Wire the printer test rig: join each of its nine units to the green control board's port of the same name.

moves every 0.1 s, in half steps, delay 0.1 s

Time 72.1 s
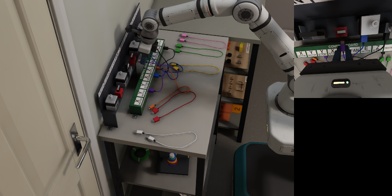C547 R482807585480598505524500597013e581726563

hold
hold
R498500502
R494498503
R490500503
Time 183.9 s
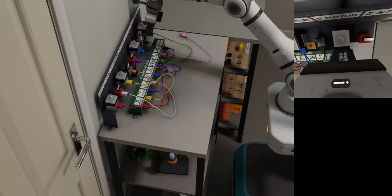C547 R490805634483598504523500597024e579736587

R542472523500512500500
R568484538500518500500
R583492548500522500500
R591502551500524500500
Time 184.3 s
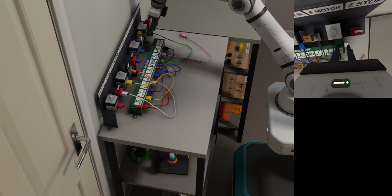C547 R499801640483598506532500595024e587729587

R592510553500526500500
R589524551500526498500
R583540548500526498500
R568554540500524500500
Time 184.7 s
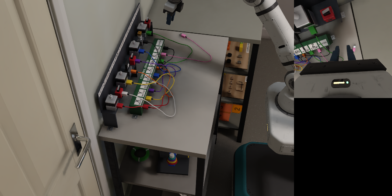C547 R518804651485598509549500587024e597724590

R553558530500520500500
R534548518500516498500
R519534510500510498500
R509520505
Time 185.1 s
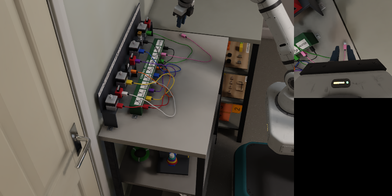C547 R528815657486599510560500580024e599724592

hold
hold
hold
R504508496500502500500
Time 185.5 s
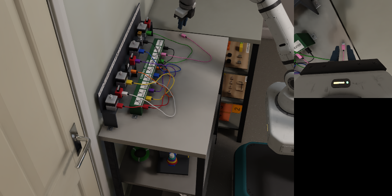C547 R528817657487599511561500579024e599724593

R511522493500504500500
R515536490500504500500
R513544489
R509546493500502500500
